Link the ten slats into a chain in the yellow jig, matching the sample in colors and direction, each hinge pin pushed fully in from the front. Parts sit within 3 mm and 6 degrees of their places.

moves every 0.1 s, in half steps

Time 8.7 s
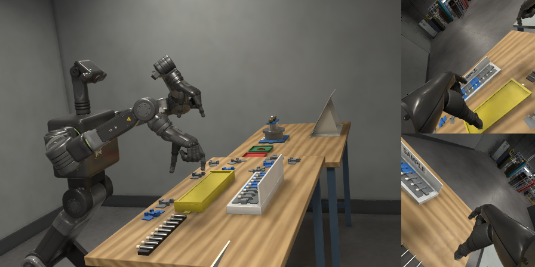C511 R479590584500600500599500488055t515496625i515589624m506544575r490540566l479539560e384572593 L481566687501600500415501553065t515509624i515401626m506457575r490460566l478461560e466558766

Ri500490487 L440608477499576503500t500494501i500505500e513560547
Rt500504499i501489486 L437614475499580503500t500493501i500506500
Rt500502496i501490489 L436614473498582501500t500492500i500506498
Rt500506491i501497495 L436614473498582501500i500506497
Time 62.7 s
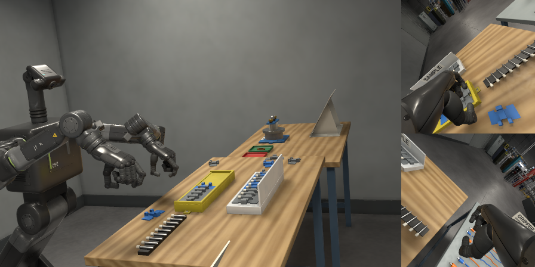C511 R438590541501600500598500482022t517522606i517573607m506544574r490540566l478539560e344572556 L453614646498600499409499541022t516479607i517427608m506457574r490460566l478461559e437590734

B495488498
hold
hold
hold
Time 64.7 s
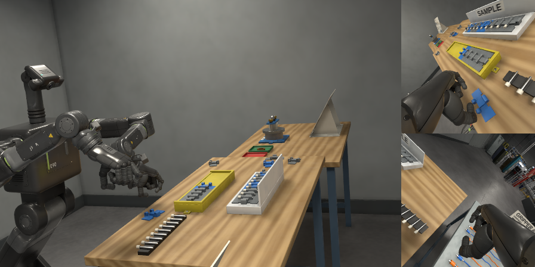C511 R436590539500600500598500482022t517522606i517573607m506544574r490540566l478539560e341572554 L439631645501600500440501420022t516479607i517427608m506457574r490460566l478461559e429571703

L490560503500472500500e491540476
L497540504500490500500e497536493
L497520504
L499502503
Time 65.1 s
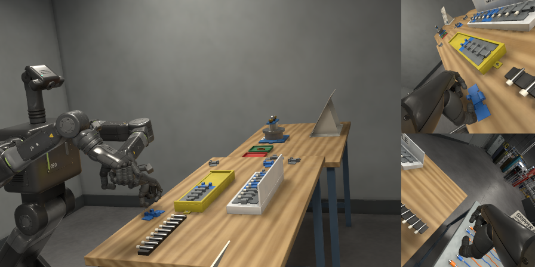C511 R436590540500600500598500482022t517522606i517573607m506544574r490540566l478539560e341572554 L438638645500600500446500416022t516479607i517427608m506457574r490460566l478461559e428577700

hold
hold
hold
R499498503
L499510503498500501500
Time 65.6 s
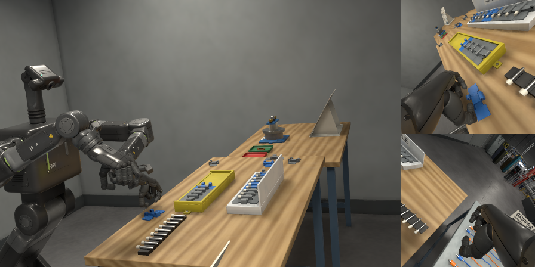C511 R436590539500600500598500482022t517522606i517573607m506544574r490540566l478539560e341572554 L438638645500600500446500416022t516479607i517427608m506457574r490460566l478461559e428577700

L498528501
L496542502
L496544502
L499534503t501495500i500505500
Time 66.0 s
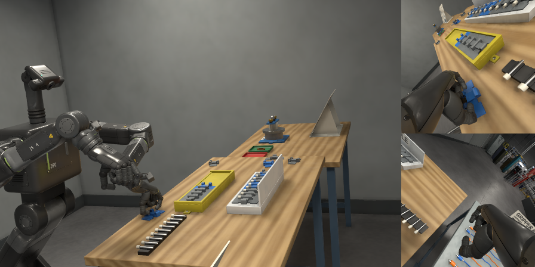C511 R436590539500600500598500482022t517522606i517573607m506544574r490540566l478539560e341572554 L438647645500600500446500416022t516479607i517427608m506457574r490460566l478461559e428582700

L499518503
L499506503i501505500
Li500505500e497510499
Li500505500
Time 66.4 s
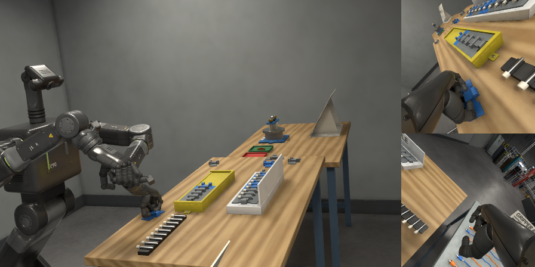C511 R436590539500600500598500482022t517522606i517573607m506544574r490540566l478539560e341572554 L438648645500600500446500416014t517474607i517434608m506457574r490460566l478461559e427584700

Lt500498499i500505500e497516499
Lt500497499i500505500
L499500503t500496500i500505501
Lt500501500
Lt500499499i500501499
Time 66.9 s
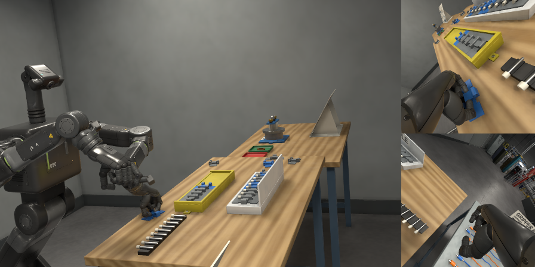C511 R436590539500600500598500482022t517522606i517573607m506544574r490540566l478539560e341572554 L438648645500600500446500416009t517472607i518439608m506457574r490460566l478461559e427585700

Lt501496498i501503498m500500498r500500498l501500499
L498498501t501492497i501505497m500500497r500500497l501500497
L499476503i501506497m500500497
L503450507500502500500t500493497i501508497m500500497r500500497l501500497e507468505
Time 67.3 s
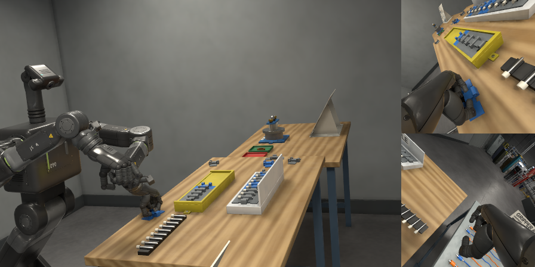C511 R436590539500600500598500482022t517522606i517573607m506544574r490540566l478539560e341572554 L438647645500600500446500416008t518470606i518438608m506457571r490460564l479461557e427585700

L521422525500514500500m500500497r500500497e518424529
L539414545500530500500m500500497r500500497l500500498e524392555
L563434572500546500500e525386585
L579468591501556502500i502509496m500500497r500500497l500500498e525416617
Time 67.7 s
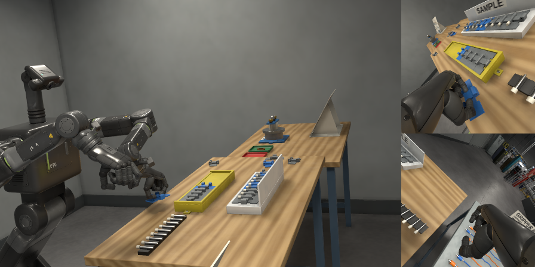C511 R436590539500600500598500482022t517522606i517573607m506544574r490540566l478539560e341572554 L446633653500600500431500428008t518470607i518438608m506457568r490460560l479461555e432567711

L587490598501562502500e522458634
L589496597498564501500m500500497r500499497l500499498e514484642
L589498597498566501500e504498647
L587498598500566500500m500499498l500499499
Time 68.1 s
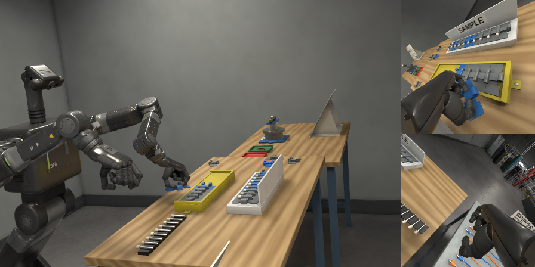C511 R436590539500600500598500482022t517522606i517573607m506544574r490540566l478539560e341572554 L464632672499600499407499464008t518470607i519438608m506457565r490459557l479460552e435561739

L587498598499564498500r499499499l500499499
L587498598499564498500
L589498597499564498500e467512611
L585500595499562498500m500499499r500498499l500499499e463512595
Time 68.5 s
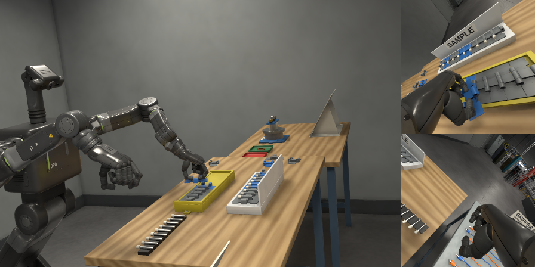C511 R436590539500600500598500482022t517522606i517573607m506544574r490540566l478539560e341572554 L482632691499600500400499509008t518470607i519438608m506456564r490458557l478459551e430563766

L567506575499548498500e474514561
L546516551499532498500e485516534
L523516525499518498500
L509512509
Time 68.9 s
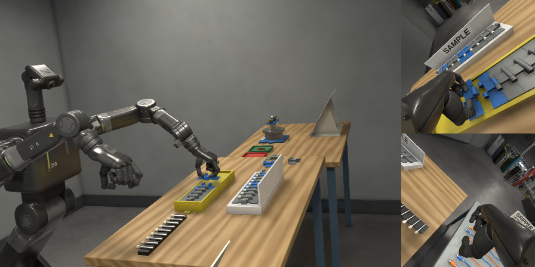C511 R436590540500600500598500482022t517522606i517573607m506544574r490540566l478539560e341572554 L492635703500600500406500534009t518470607i519438608m506455563r490457556l478458551e426566775

L498504501
hold
hold
hold
hold
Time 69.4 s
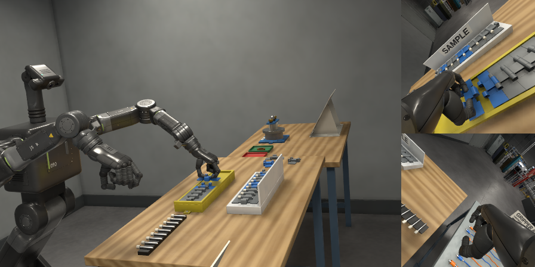C511 R436590540500600500598500482022t517522606i517573607m506544574r490540566l478539560e341572554 L492635703500600500406500535009t518470607i519438608m506455563r490457556l478458551e426566775

hold
L499498498
hold
L497498499
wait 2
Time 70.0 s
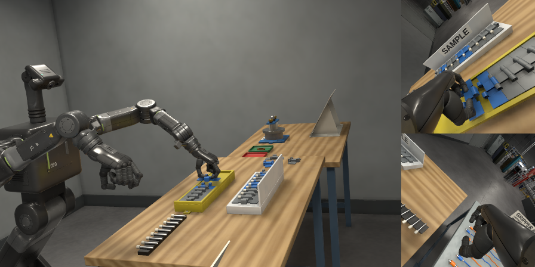C511 R436590539500600500598500482022t517522606i517573607m506544574r490540566l478539560e341572554 L492635702500600500406500535009t518470607i519438608m506455563r490457556l478458551e426566774

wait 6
L499504503497502499500
L499512503494502496500
L498516505
L499514503
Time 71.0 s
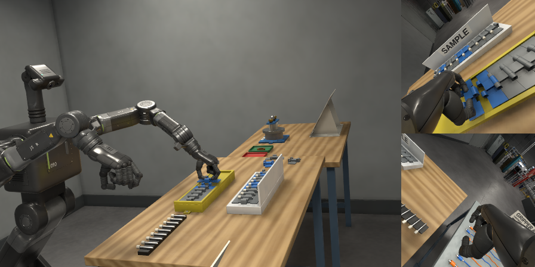C511 R436590540500600500598500482022t517522606i517573607m506544574r490540566l478539560e341572554 L492638703501600498406502535009t518470607i519438608m506455563r490457556l478458551e426568776

L502508499
L505504496
L503502496
L498504496
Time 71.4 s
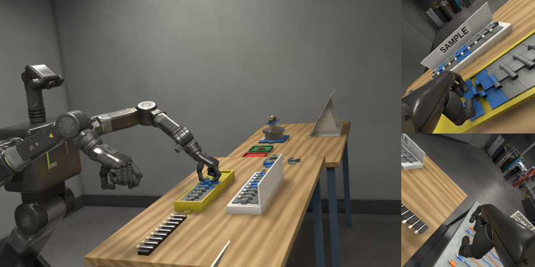C511 R436590540500600500598500482022t517522606i517573607m506544574r490540566l478539560e341572554 L493639702501600497406502535009t518470607i519438608m506455563r490457556l478458551e426569775

L497502493498500501500
L497502488499500503500
L496498487502502504500
L495498485503502505500t500495498i501507497
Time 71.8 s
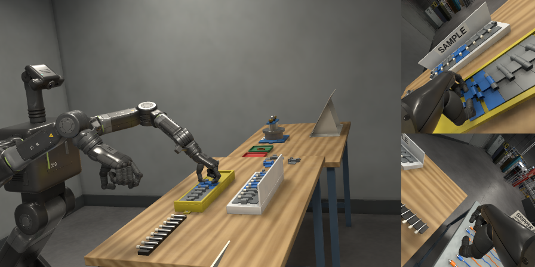C511 R436590540500600500598500482022t517522606i517573607m506544574r490540566l478539560e341572554 L492640700500600498407501536009t518470607i519438608m506455563r490457556l478458551e427569773

L495498489502502504500t500498499i500502499
L497498493501502502500t500501500i500499500
L498498496t500501500i500498500
L501498497t500502500i500498500
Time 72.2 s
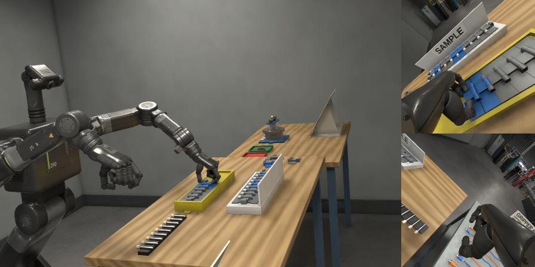C511 R436590540500600500598500482022t517522606i517573607m506544574r490540566l478539560e341572554 L492640698498600498407499537011t518471607i518437608m506455563r490457556l478458551e428569772

Lt500503500i500497500
Lt499505500i499494500m500501502r500501501l500501501
Lt499505500m500501505r500501502l501503503
Lt499503499m500500506r500502506l501502505
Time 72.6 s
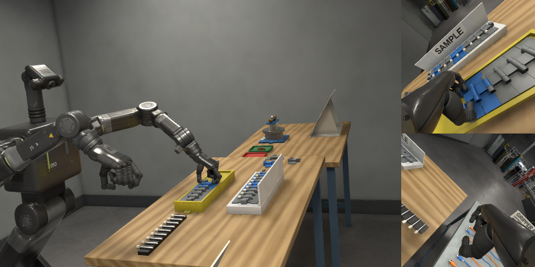C511 R436590540500600500598500482022t517522606i517573607m506544574r490540566l478539560e341572554 L492640698498600498407499537017t517475607i518432608m506455564r490457556l478458551e428569771

Lt500499499m500500506r500501504l500501503
Li499500499m500500506r500503504l500499504
Lm500501505r500501505l501501504
L497498504l501501504
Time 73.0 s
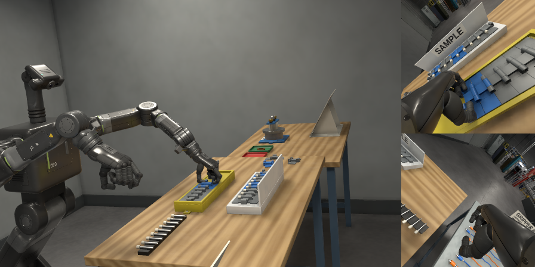C511 R436590539500600500598500482022t517522606i517573607m506544574r490540566l478539560e341572554 L492640698498600498407499537017t517476606i517431607m506456573r490461563l478460557e428569771

hold
L499498503
hold
hold
hold
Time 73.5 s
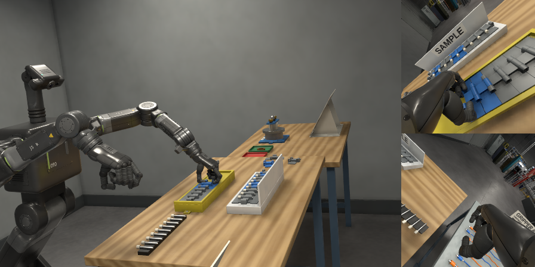C511 R436590539500600500598500482022t517522606i517573607m506544574r490540566l478539560e341572554 L492640698498600498407499537017t517475606i517431607m506457574r490460566l479461559e428569772

L498470501t500501500i500499500
L497442508500498500500t500503500i500497500e492472511
L500426542500482500500t500504500e482468531
L502434583500464500500i500498500e471474545
